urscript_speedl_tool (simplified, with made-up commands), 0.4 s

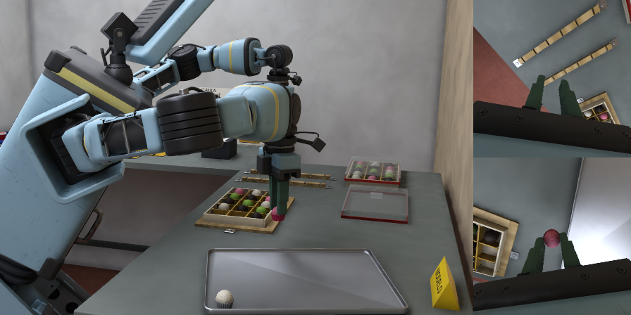R 92 367 1183, 1 100 -1, 35 -1 -94, 26. L 127 287 1769, 0 100 0, 48 0 -88, 25. Base. Camera 458, 0 22 98, 100 -1 0

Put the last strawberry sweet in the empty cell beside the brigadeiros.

right: speedl(in_tool([-0.020, -0.134, -0.009, 0.01, 0.00, -0.70]), a=5)
right: rq_move(197)
left: speedl(in_tool([0.000, 0.000, 0.000, 0.00, 0.00, 0.00]), a=5)
left: rq_move(196)
set_base([0.000, 0.000, 0.000])
